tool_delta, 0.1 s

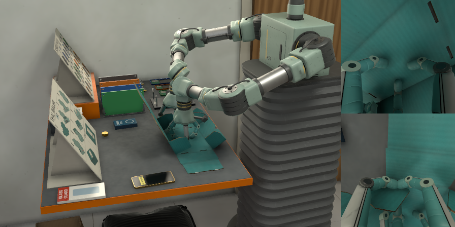R -25 864 1827, -17 98 -6, 97 16 -20, 0, tips 0 -8 130, 5 2 131, -11 4 132. L 33 884 1713, 0 100 0, 11 0 -99, 47, tips 0 30 134, 30 -13 133, -27 -17 133. Base. Camera 887, -1 40 91, 100 3 0

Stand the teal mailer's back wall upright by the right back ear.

R504504519499501500503t500512492i484492484m521491483 L500502504499500500514t500504502i505491505m492499503 B500500500
